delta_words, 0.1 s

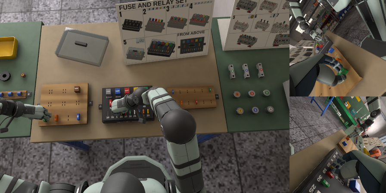R -111 980 243, 1 100 0, -100 1 -5, 0, tips 13 33 104, 19 45 105, 5 45 105, -8 36 46. L -456 994 220, 4 100 0, -100 4 -5, 17, tips 12 -25 104, 20 -54 106, 5 -54 105, -8 -34 55. Base. Camera 1897, -1 95 31, 100 1 0

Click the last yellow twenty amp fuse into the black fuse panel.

R up 1 away 1 tipaway 0 close 1t500499500i499500500m500500499r500500500 L right 1 down 1 away 1 close 9t500496500i500506500m500505500r500500500 B500500500
